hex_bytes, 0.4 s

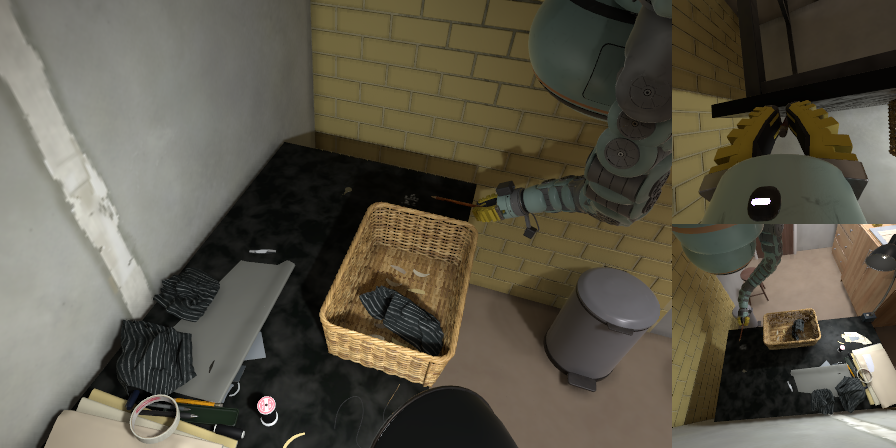R 380 799 871, -67 62 42, -53 0 -85, 8. Camera 818, 0 70 71, 100 0 0

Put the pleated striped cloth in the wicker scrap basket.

88B7F6858800800800EA3
